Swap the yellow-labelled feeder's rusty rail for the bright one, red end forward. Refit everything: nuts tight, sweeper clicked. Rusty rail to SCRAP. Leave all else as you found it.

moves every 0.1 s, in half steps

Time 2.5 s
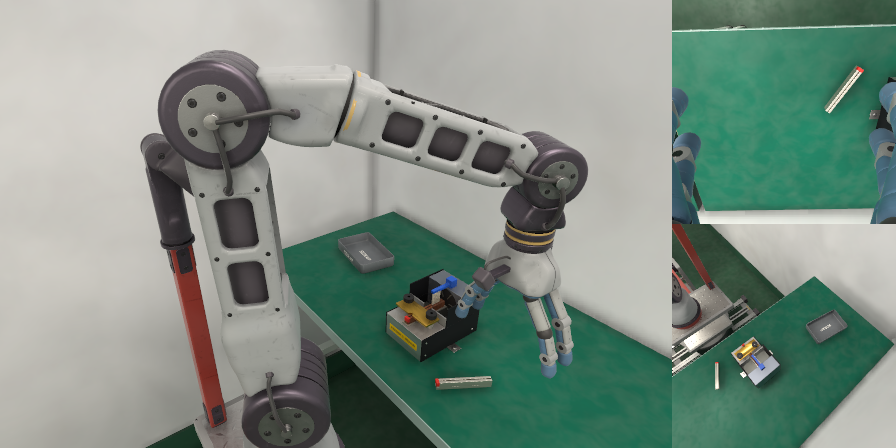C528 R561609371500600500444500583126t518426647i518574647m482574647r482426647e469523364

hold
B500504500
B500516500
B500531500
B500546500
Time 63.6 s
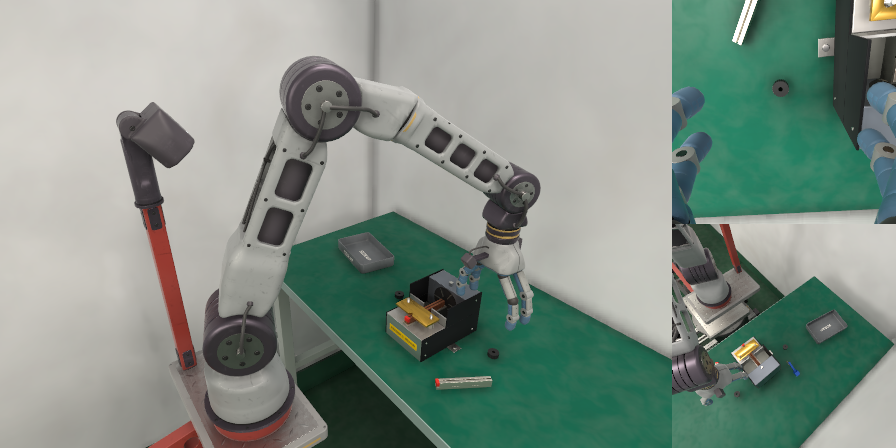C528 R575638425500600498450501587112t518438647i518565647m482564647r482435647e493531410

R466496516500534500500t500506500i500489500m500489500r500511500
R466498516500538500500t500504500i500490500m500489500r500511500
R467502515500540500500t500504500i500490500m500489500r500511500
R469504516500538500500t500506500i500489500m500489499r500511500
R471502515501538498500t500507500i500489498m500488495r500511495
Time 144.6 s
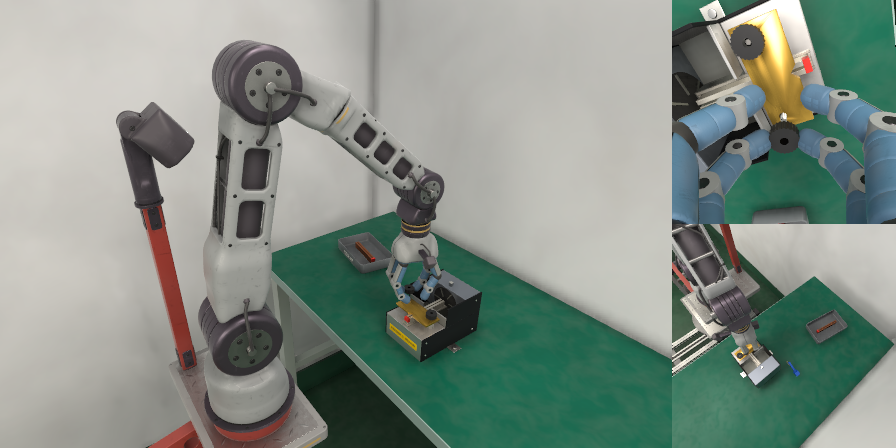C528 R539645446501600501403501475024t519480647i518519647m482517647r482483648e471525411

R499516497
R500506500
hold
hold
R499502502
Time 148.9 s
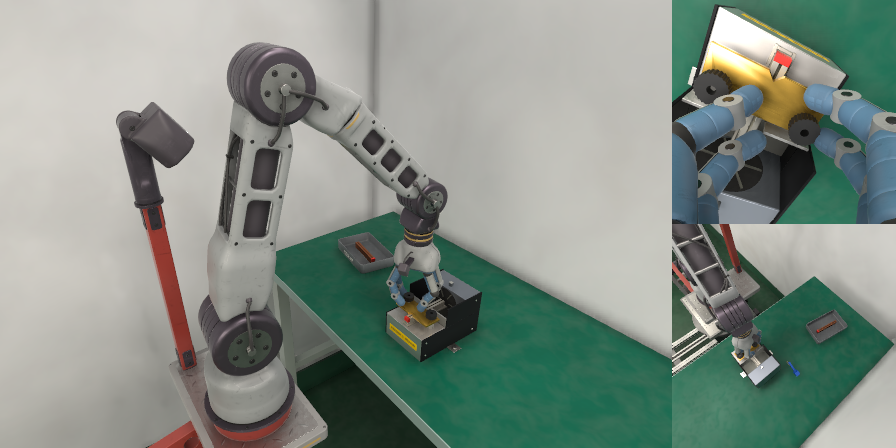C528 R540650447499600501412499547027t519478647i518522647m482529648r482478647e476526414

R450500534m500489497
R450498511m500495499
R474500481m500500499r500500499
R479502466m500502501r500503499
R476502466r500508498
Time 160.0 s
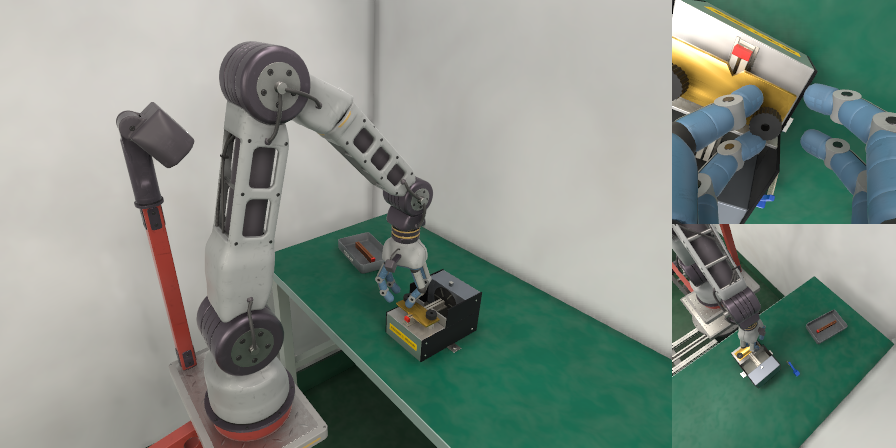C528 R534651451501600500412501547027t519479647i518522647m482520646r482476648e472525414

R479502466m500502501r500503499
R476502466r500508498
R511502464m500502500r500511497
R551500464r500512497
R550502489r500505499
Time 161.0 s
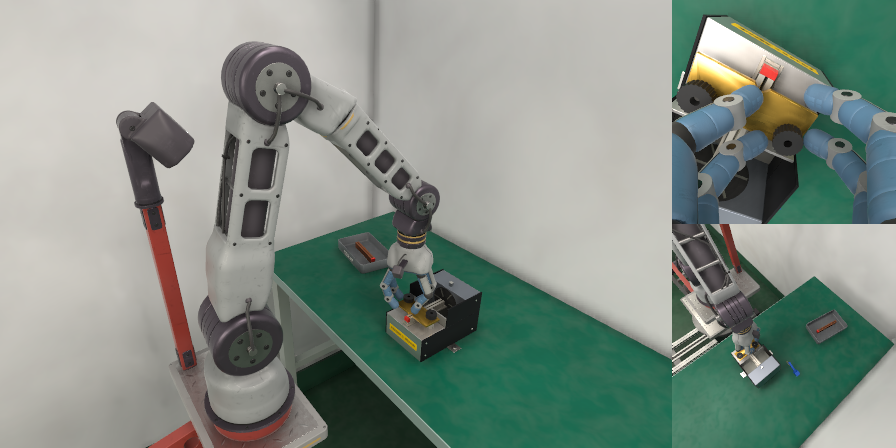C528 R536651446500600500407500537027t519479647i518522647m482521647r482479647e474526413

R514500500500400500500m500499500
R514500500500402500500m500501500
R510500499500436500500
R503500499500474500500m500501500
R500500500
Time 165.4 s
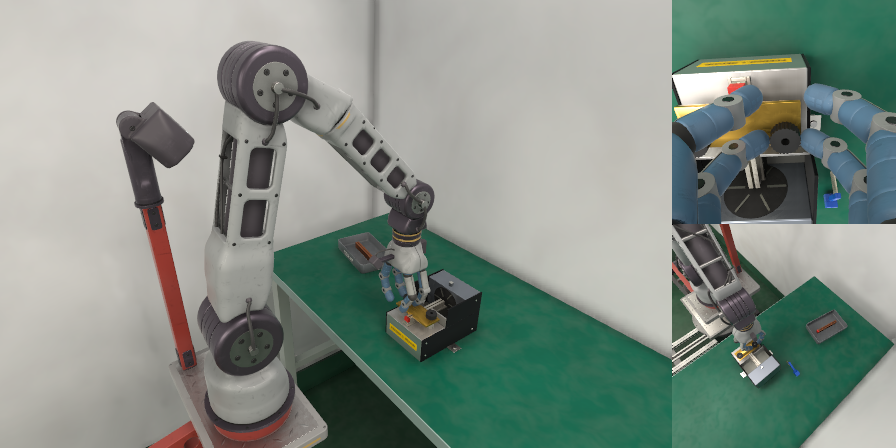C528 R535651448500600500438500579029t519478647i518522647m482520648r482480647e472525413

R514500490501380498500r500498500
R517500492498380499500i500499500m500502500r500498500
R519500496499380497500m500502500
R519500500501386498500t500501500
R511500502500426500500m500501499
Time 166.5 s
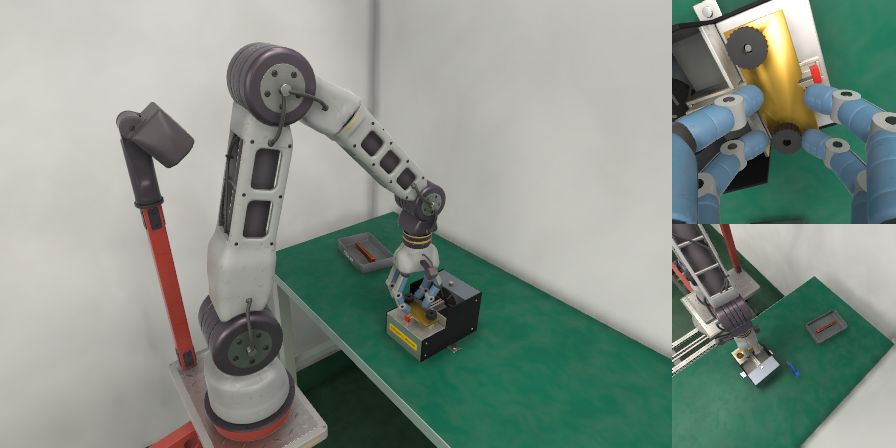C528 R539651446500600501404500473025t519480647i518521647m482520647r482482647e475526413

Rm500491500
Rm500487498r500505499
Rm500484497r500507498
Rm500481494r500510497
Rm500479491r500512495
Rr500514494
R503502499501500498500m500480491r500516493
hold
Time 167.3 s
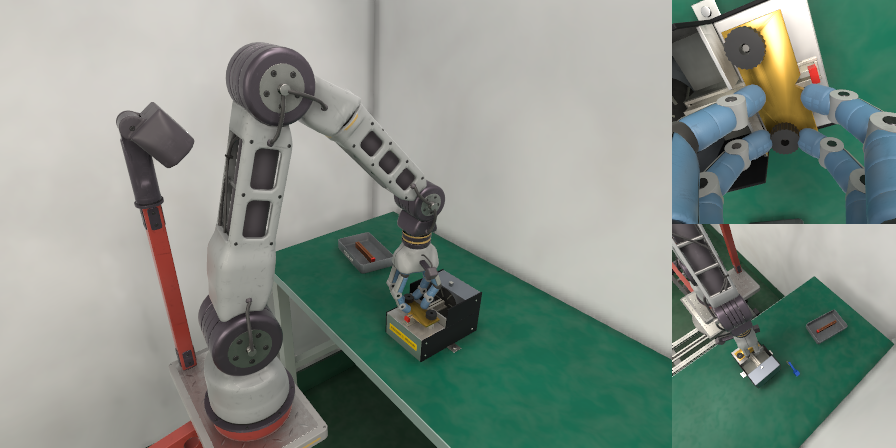C528 R539651446500600501404500473024t519480647i518520647m482517648r482483647e475526413

hold
R496500500500540500500
R491500499500580500500
R487500501500602500500
R486500503500604500500
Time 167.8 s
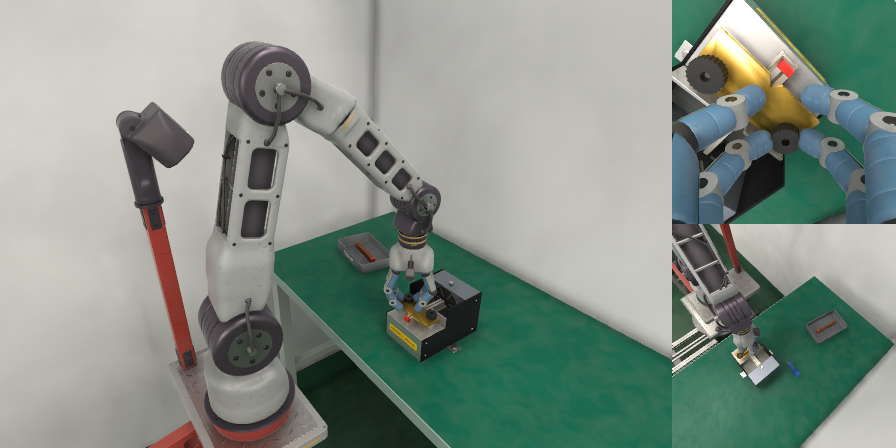C528 R537651446500600501403500525024t519480647i518520647m482517648r482484647e474525413

R487500506502604501500
R489500510502598501500
R494500506499564502500
R498500503500528500500
Rm500496498r500504500
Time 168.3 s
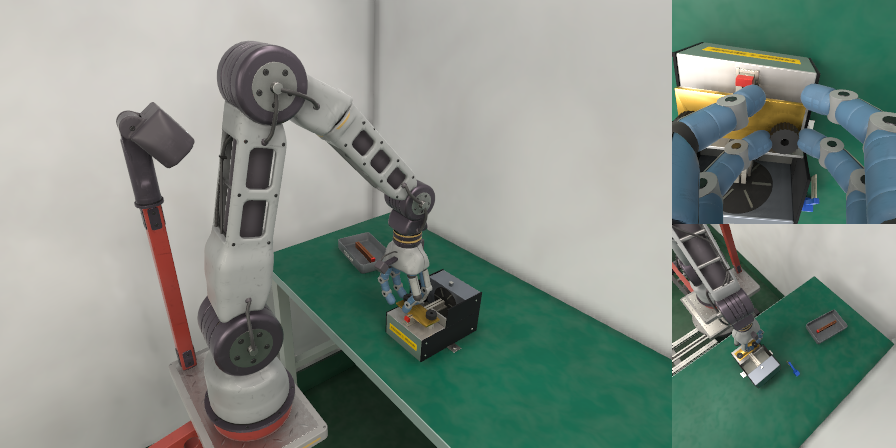C528 R535651448500600501432500573024t519480647i518520647m482517648r482483647e472525413

Rm500494497r500506500
R502500501500504500500m500492496r500508499
R499500502499522502500m500489495r500511497
R497502505499540502500m500486495r500512496
R497502505500534500500m500484494r500514494
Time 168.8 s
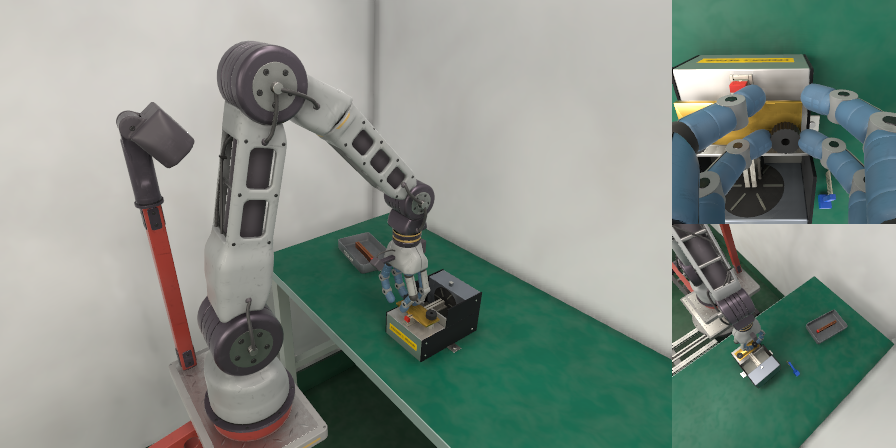C528 R534651448500600501446500584024t519480647i518520647m482518647r482484648e472525413

hold
Rm500496500r500502499
Rm500494500r500504498
R500500500500504500500m500491499r500506497
R500500504500524500500m500488498r500509496
R498500506502540501500m500486496r500511496
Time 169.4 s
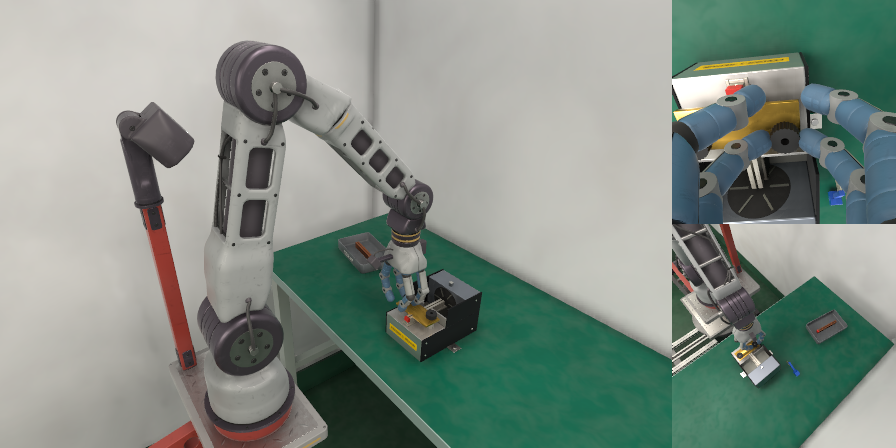C528 R534651449501600501454500589024t519480647i518520647m482517648r482483647e472525413

R500500504502532501500m500484493r500513495
R500500500500514500500
hold
hold
R501500503500524500500m500497498r500505500
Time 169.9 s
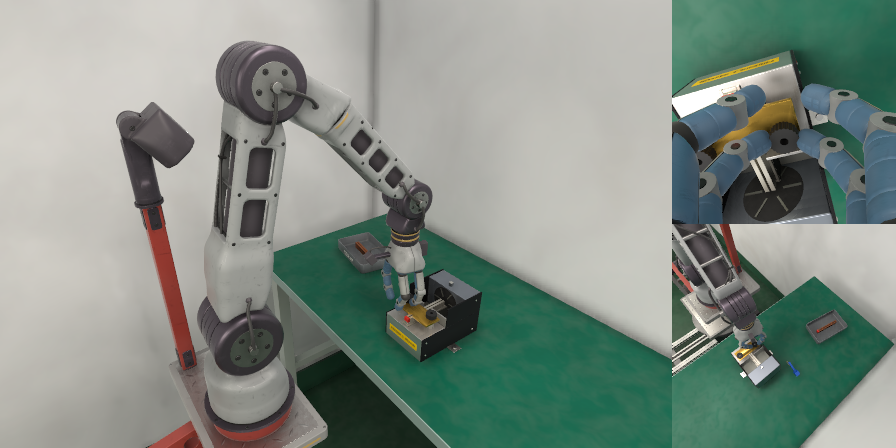C528 R534651449501600501467499594024t519480647i518520647m482517647r482483647e472525413

R498500506499544502500m500495498r500507500
R500500504499534502500m500493497r500510499
R501500503500514500500m500490496r500512498
Rm500487495r500514496
Rm500484494r500515494
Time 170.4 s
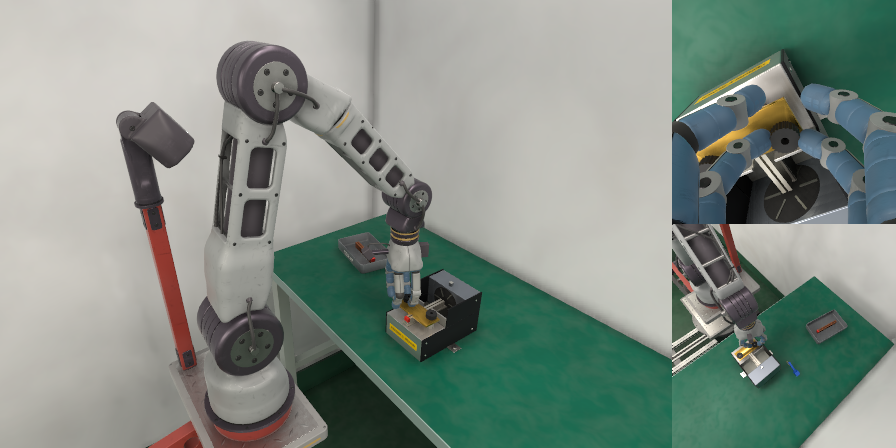C528 R534651450500600501488499599024t519480647i518520647m482518647r482483648e472525413

Rm500496499r500504498
Rm500499500r500501499
Rm500501500r500500501
Rt500499500i500501500r500500501
R501500498500492500500t500498500i500502500m500501500
R501500491500452500500m500501500r500499500
R504502486500408500500t500496500i500504500m500503500r500497499
R508502484500384500500m500504500r500496499
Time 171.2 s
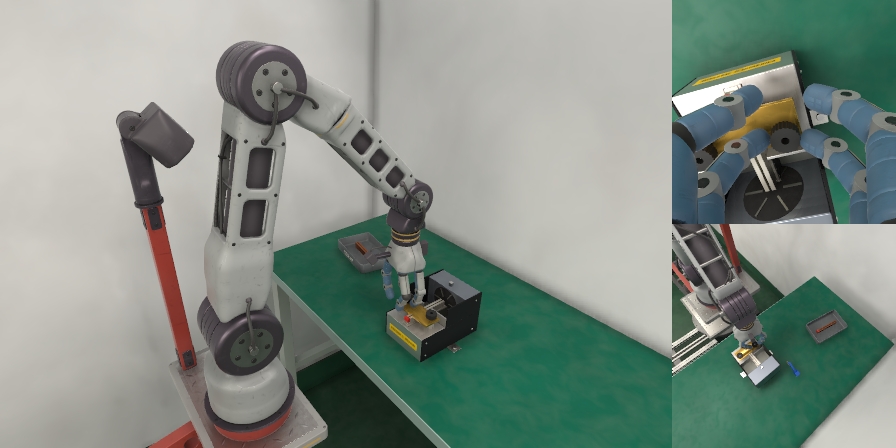C528 R534651449500600501457499590028t519478647i518522647m482520647r482481649e472525413

R511502486499380497500t500499500i500502500
R515500488499378497500i500499500
R517500492499378497500i500499500
R519500496498378499500
R516498501498386499500m500500499r500498499
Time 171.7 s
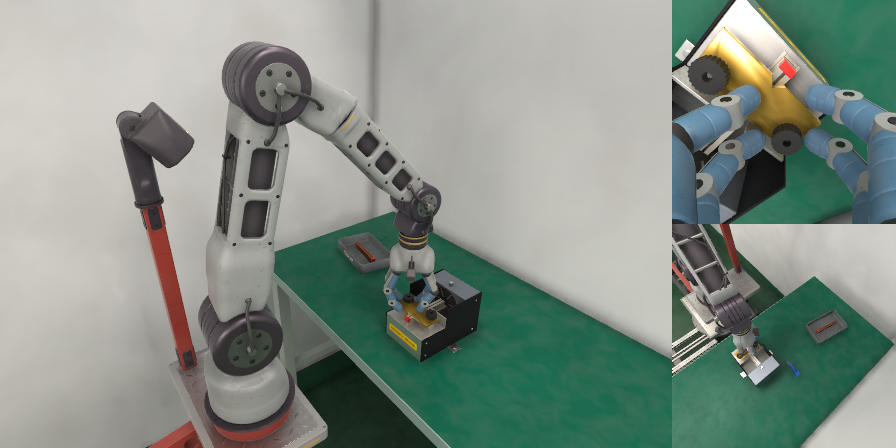C528 R538651446500600501400500505030t519477647i518523647m482523647r482478648e474526413

R509500501498426499500r500499499
R503500499500470500500
Rr500500499
hold
Rt500504500i500497500m500492500r500509500
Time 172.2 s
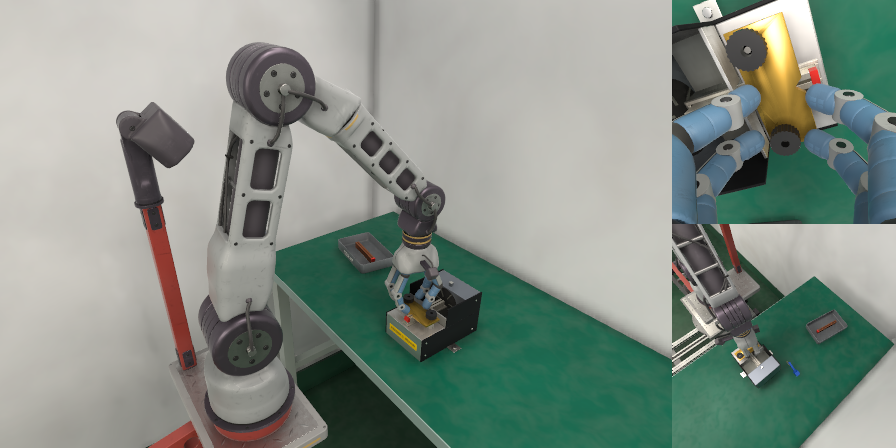C528 R539651446500600501404500472030t519477647i518523647m482523646r482477647e475526413

hold
Ri500497500
Rm500494500r500504499
Rm500490499r500506498
Rm500487498r500509497
Rm500484496r500511496
Rm500483493r500514494
Rm500482492r500516493
Rm500483492r500518492
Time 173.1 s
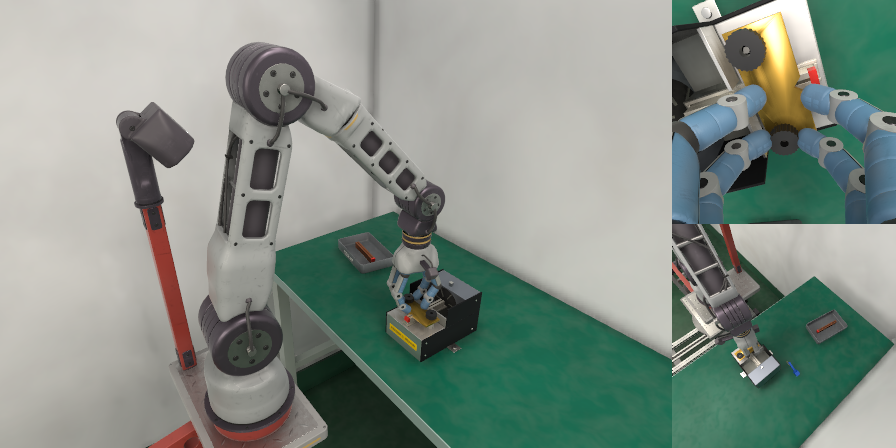C528 R539651446500600501404500472023t519481647i518520647m482517648r482483647e475526413

hold
R502500501
hold
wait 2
R494500498501540498500
R488500500500580500500
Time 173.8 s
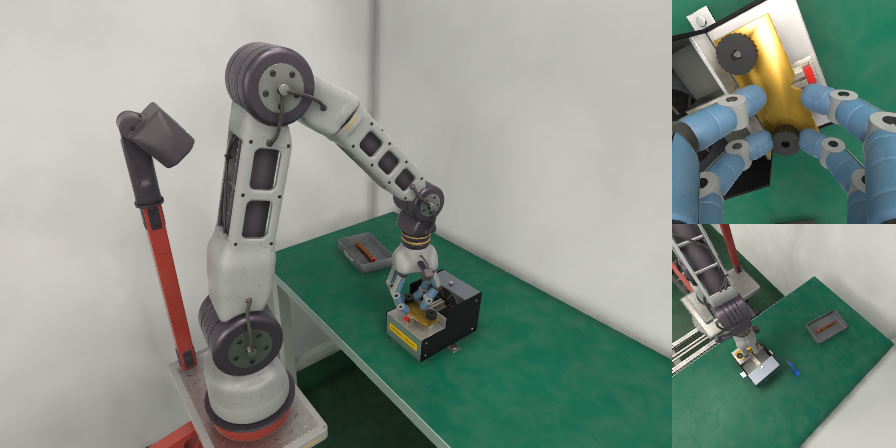C528 R538651446501600501401501490023t519481647i518520647m482517647r482484646e475526413

R485500502500602500500
R485500505502604501500
R485500505502604501500
R489500507502596501500
R494500506500562500500
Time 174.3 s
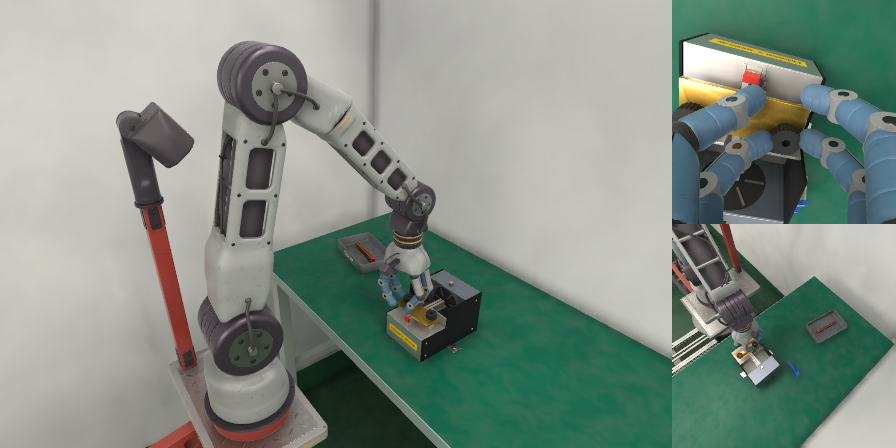C528 R535651447501600501428500569023t519481647i518520647m482518648r482484646e472525412

R498500503500526500500m500496499r500502500
Rm500493498
Rm500490497r500504501
R498500499499504502500m500487495r500506500
R497500501499522502500m500484494r500509499
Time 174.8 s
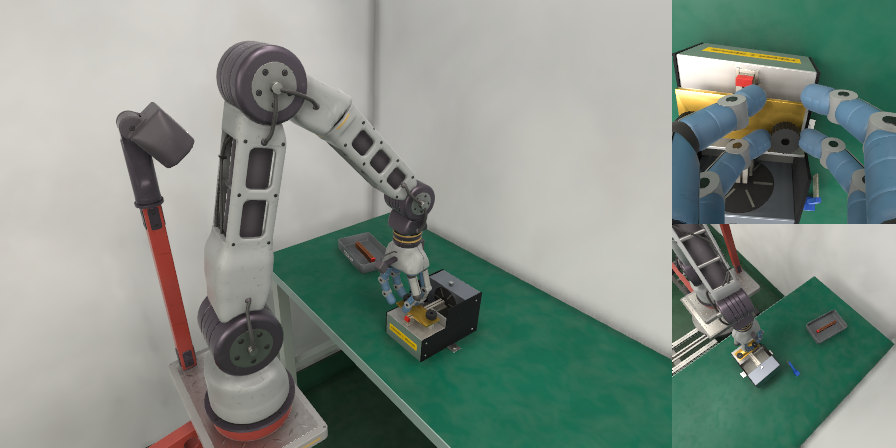C528 R535651448500600501433500574023t519481647i518520647m482518647r482483648e472525413

R495502504500540500500m500481493r500511497
R496500502500534500500
hold
Rm500496499r500504496
Rm500494498r500505495
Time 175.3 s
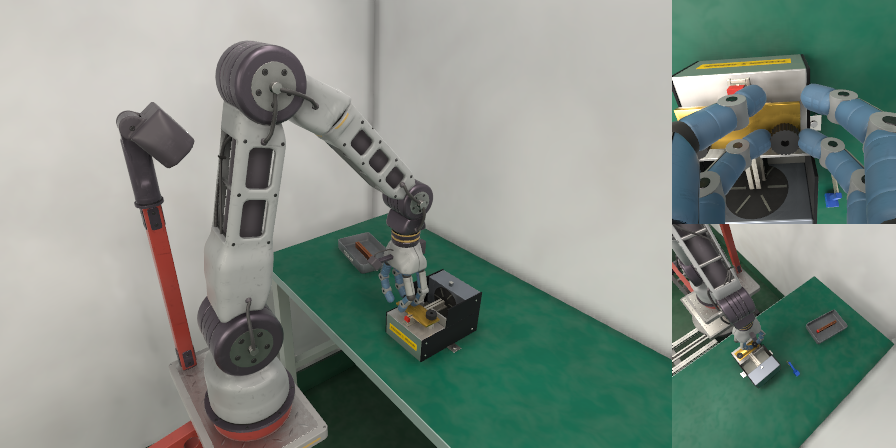C528 R534651448500600500448500585023t519481647i518520647m482518648r482483648e472525413

Rm500494498r500503497
Rm500497499r500501501
R502500501m500499500r500500503
Rt500499500i500501500r500499502
Rt500498500i500502500m500500499
Rm500500499r500499500
Rt500496500i500504500m500503499r500497500
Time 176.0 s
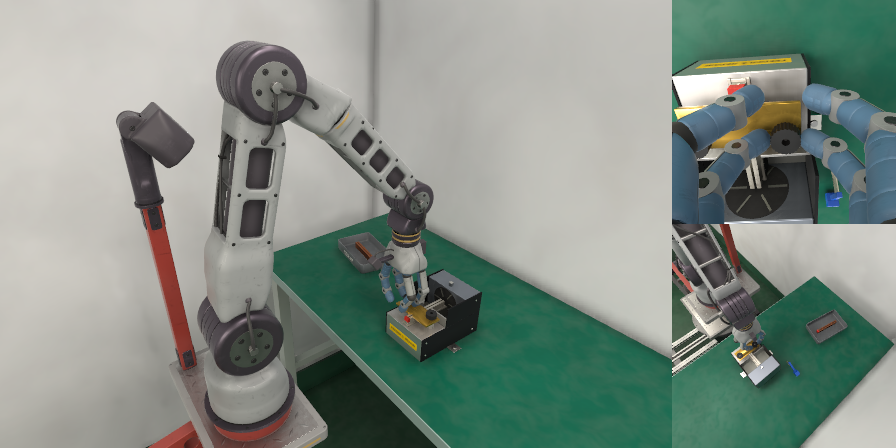C528 R534651448500600501448500585026t519479647i518521647m482520647r482482649e472525413

Rt500496500i500504500m500506499r500494499
R500498500t500498500i500503500m500505499r500492498
R500480500i500501500m500502500r500495498
R502460504t500501500i500499500r500499499
R516448520498500503500m500499500
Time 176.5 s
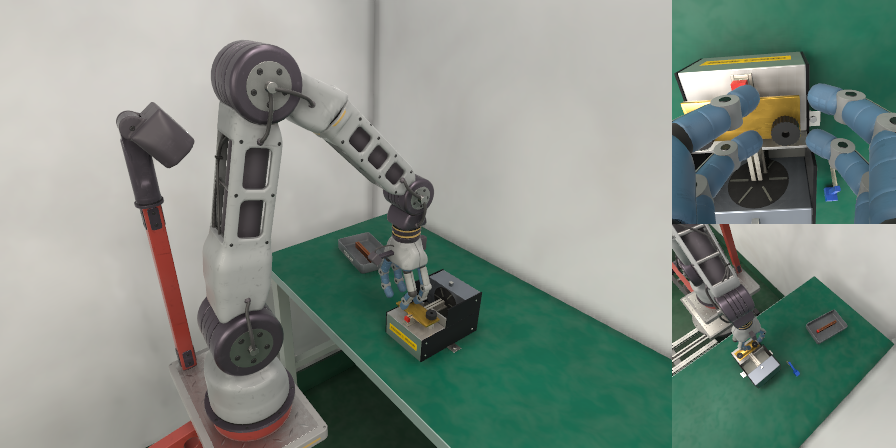C528 R534647448501600501448500585032t519476647i518524647m482524647r482475647e470525411

R531450541495498508500
R550464563491498514500r500501500
R562480577490498515500
R569496586488498519500
R569498586488498519500
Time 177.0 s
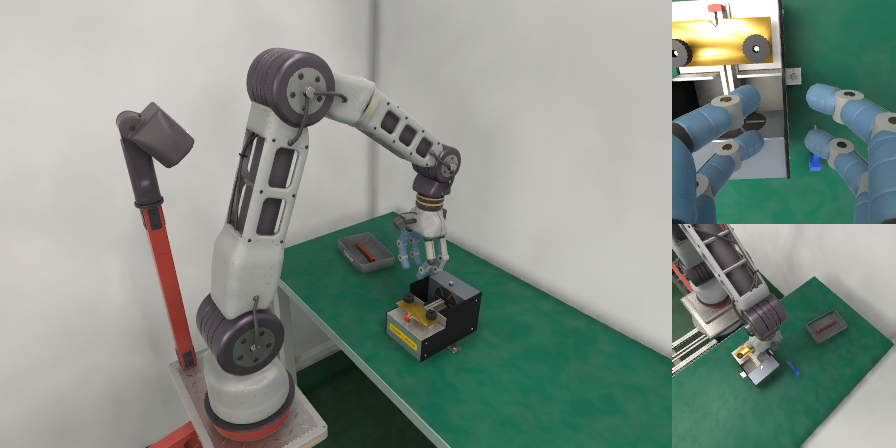C528 R547639464489599493447500585031t519477647i518523647m482523647r482476647e484530423

R569502586488498519500
R567506585488498519500
R563526580489498517500
R556546569490498515500
R540564549491498514500
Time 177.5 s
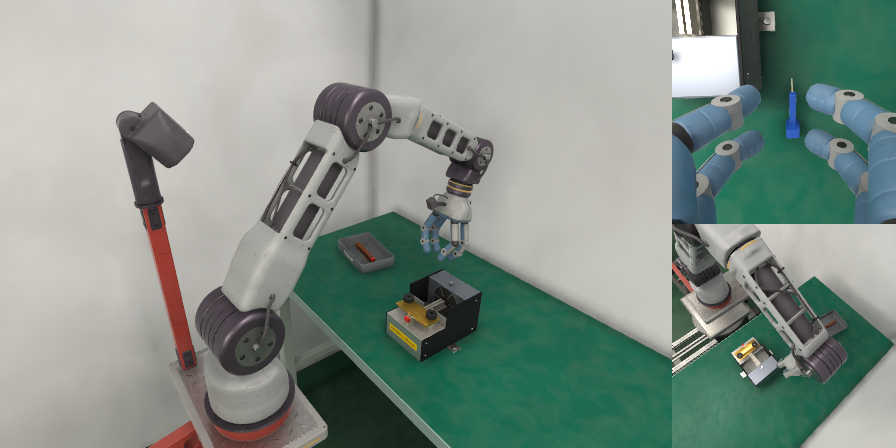C528 R563643484474595482445500584031t519477647i518523647m482523647r482477647e508548443

R524572529493498512500
R510564514496500507500
R506552506498500503500
R502528501
R502512501
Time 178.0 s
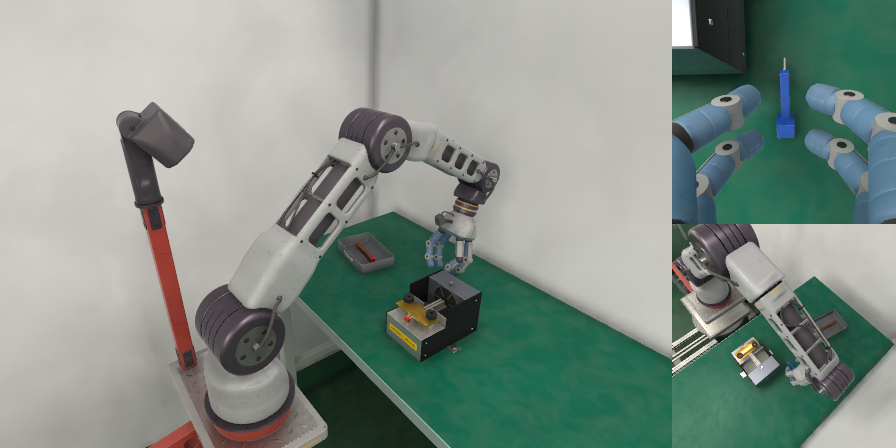C528 R566658488468592478444500583031t519477647i518523647m482523647r482477647e517559451

hold
hold
R498518499501500503500
R497538498
R497548498
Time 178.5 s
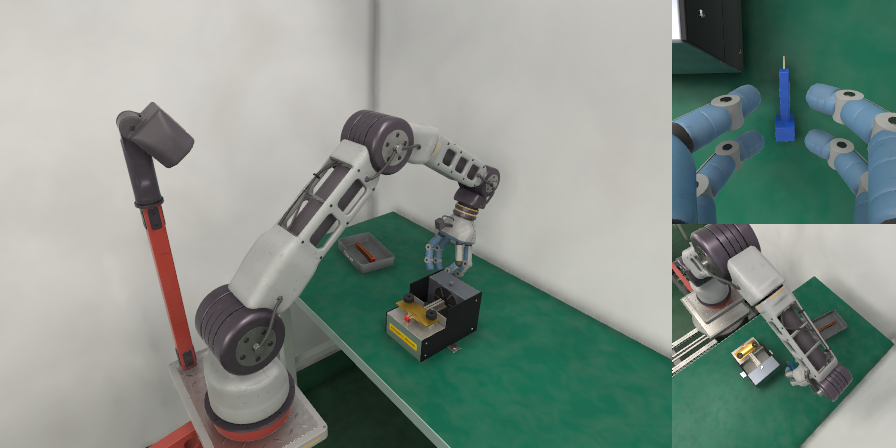C528 R566661488467592479444500583031t519477647i518523647m482523647r482477647e518561451

R496540500499500502500
R499532502
R500522500
R500510500
hold
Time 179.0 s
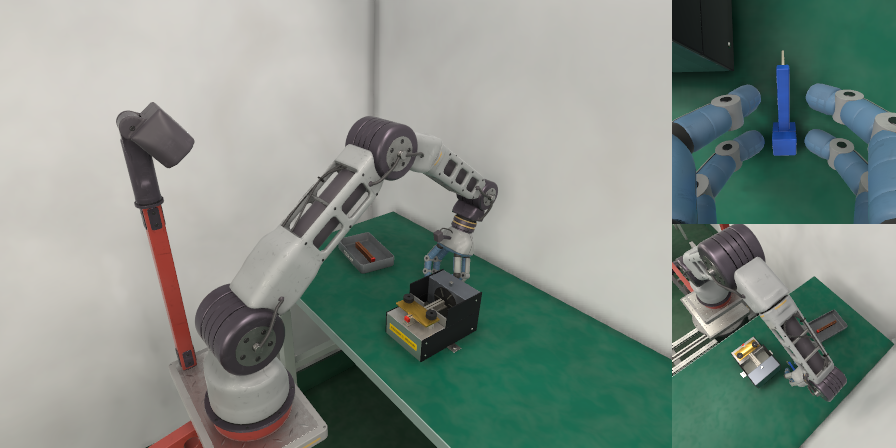C528 R565669488466592478444500583031t519477647i518523647m482523647r482477647e520564453

hold
hold
R500500500500502500500t500504500i500497500m500497500r500504500
Rt500506500i500495500m500495500r500505500
Rt500506500i500495500m500495500r500505500
Rt500506500i500495500m500495500r500505500
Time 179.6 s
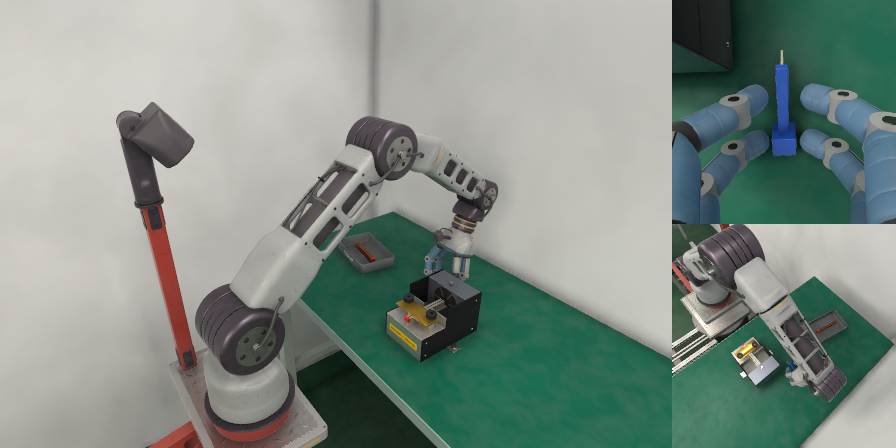C528 R565669488466592478445500584020t519483647i518519647m482519647r482481647e520564453

Rt500506500i500495500m500495500r500505500
Rt500506500i500495500m500495500r500505500
Rt500506500i500495500m500495500r500505500
Rt500506500i500495500m500499500r500501500
Rt500506500i500495500
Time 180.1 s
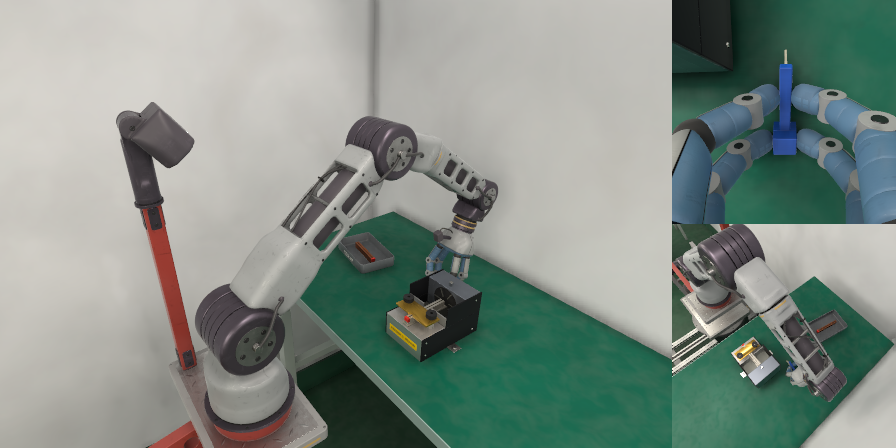C528 R565668488466592478445500584006t519491647i518513647m482516647r482484647e520564453

Rt500501499i500498500m500500499r500500499
Rt500518490i500474486m500472486r500528486
Rt500533476i500454464m500451465r500548465
Rt500543463i500446444m500443445r500556445
R500496500t499541464i500447445r500555446
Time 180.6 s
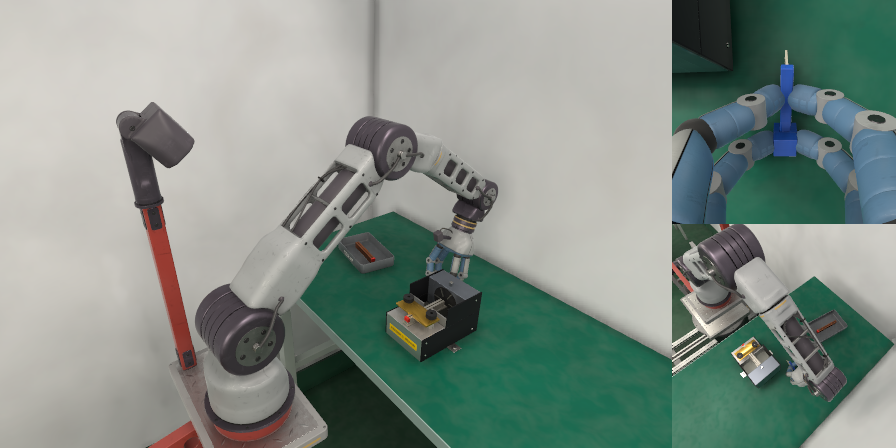C528 R565668488466592478445500584000t519494645i518510645m482514646r482487646e520564453

R500480500501500498500i500447446m500445446
R499458497503500495500t499540466r500554448
R498436496505500492500m500444446
R497420493509500486500
R495404485513500480500
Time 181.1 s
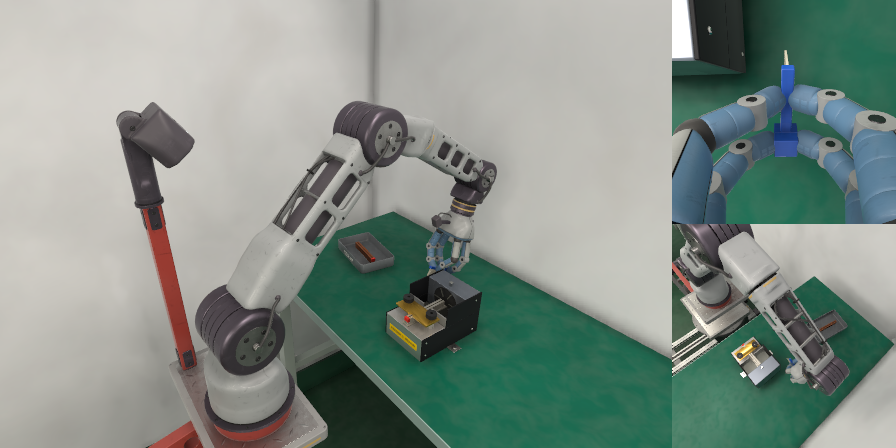C528 R565654487474595483445500584000t518494645i518511645m482514646r482488645e514556448

R493396474515500476500
R490400456517500473500
R486414439517500473500
R480440416519500474500
R478472403519500474500
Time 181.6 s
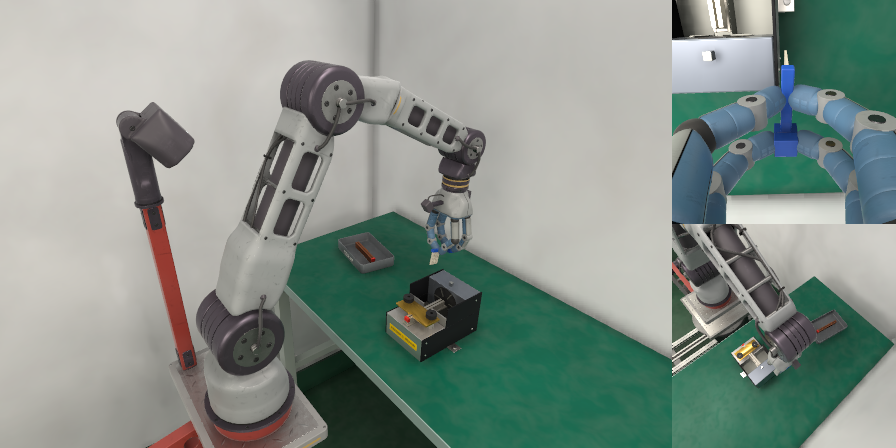C528 R562634473497600499445499583000t518494645i518511645m482514646r482488645e493535429

R478496401516500475500
R480512409511500479500
R484526428510500485500
R489534450507500488500
R493534474
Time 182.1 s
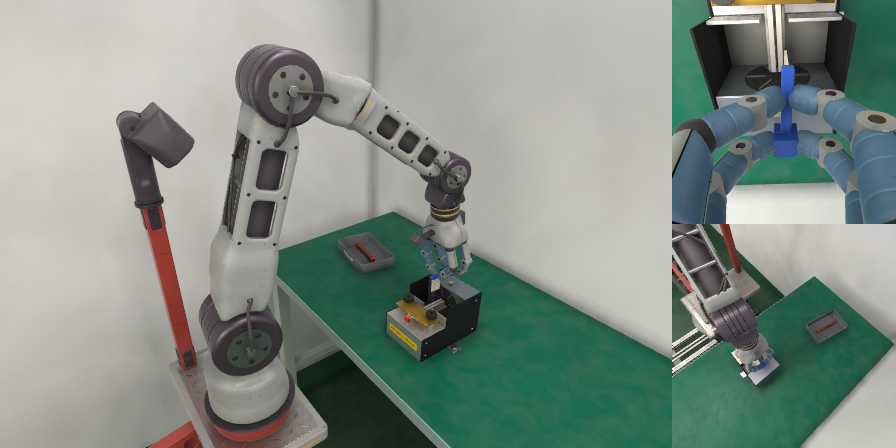C528 R558639454512599509445499583000t518494645i518511645m482514646r482488645e478527414

R498528489500500496500
R499518497
hold
Rt500539467i500447445r500554449
hold
R502500501500498500500
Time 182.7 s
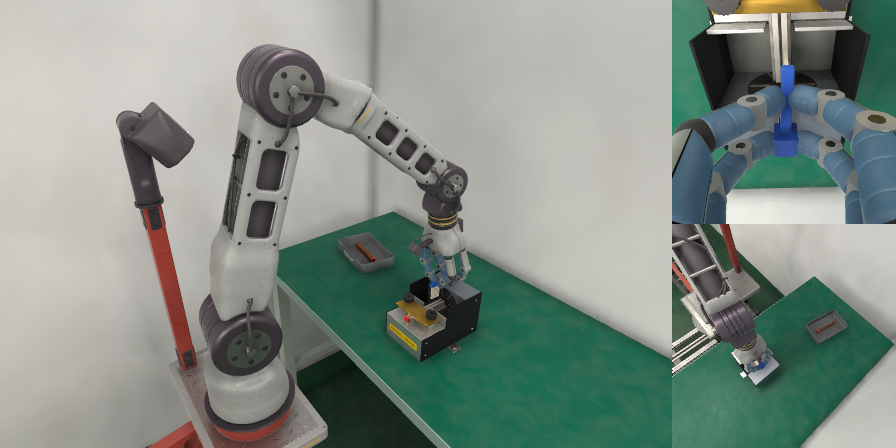C528 R558642454513599509445500583000t519494645i518511645m482514646r482488645e478527414

R503502499501496503500
R504506498502492504500
R505508496501492503500
R504506498
R501506498500498500500
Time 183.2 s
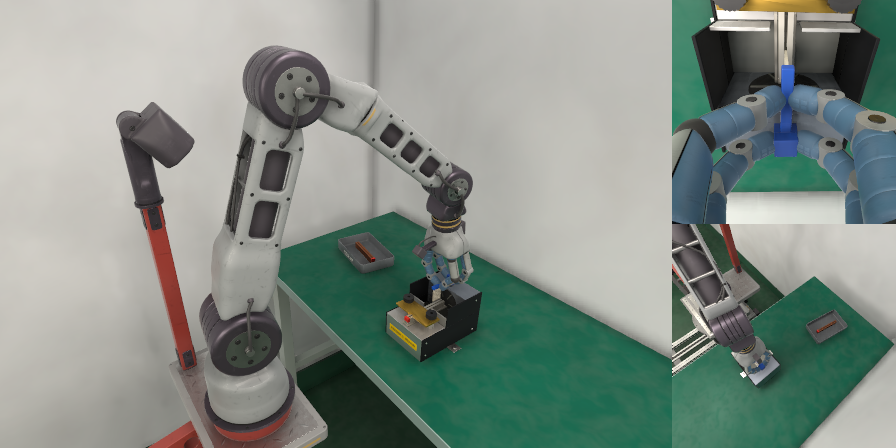C528 R559643453511599510441499581000t519494645i518511645m482514646r482488645e480527415

R500506500
R500510500
R502512501
R502514501
R502514501
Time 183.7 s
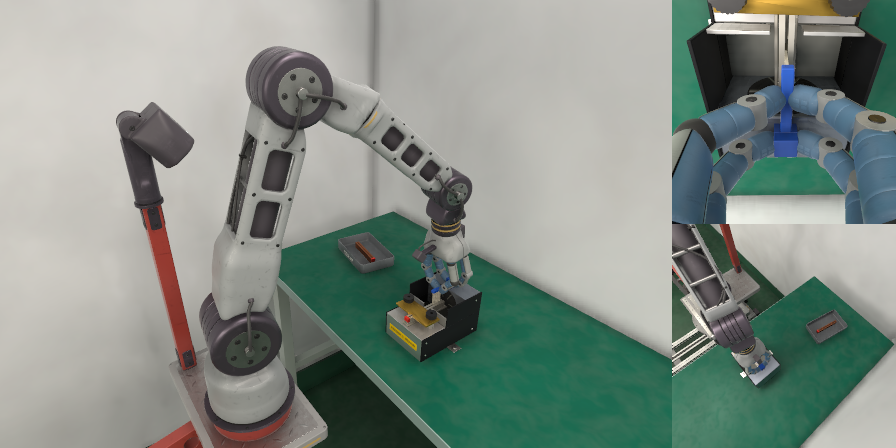C528 R559645453511599510440498580000t519494645i518511645m482514645r482488645e482528415

R502516501
R502520501
Ri500447444r500554450
Rt500540466i500447447m500445448r500554449
hold
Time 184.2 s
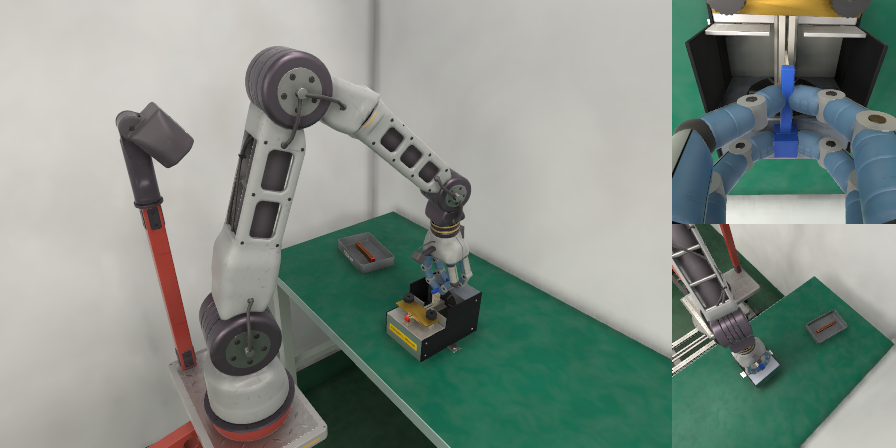C528 R559645453512599511440498580000t519494645i518511645m482514645r482488645e482528415

hold
R502512501
R502506501
R502502501499500502500
R502498501
R502498501
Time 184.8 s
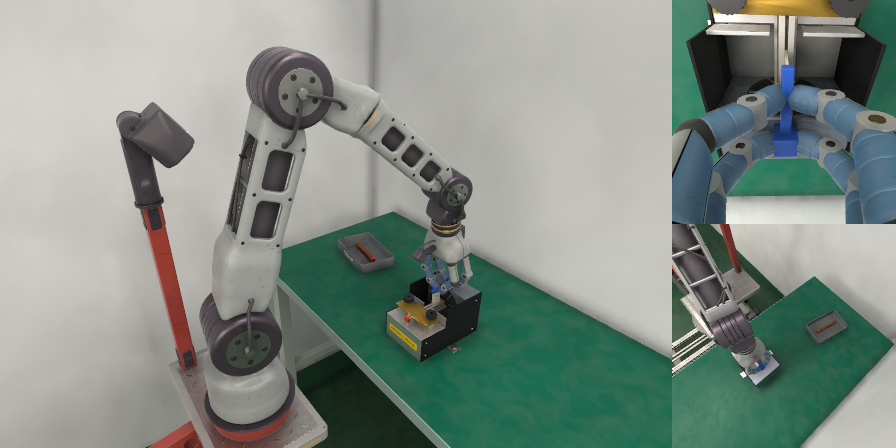C528 R559645453511599510440498580000t519494645i518511645m482514645r482488645e482528415

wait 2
Rt500523486i500466479m500464480r500535480
Rt500501500i500499500m500499500r500501500
Rt500499500i500500501m500500501r500501500
Ri500500499m500500499r500500499
Rt500500499i500499499m500499499
Rt500500499i500500499m500500499r500500499
Rt500496499i500503499m500503499r500497499
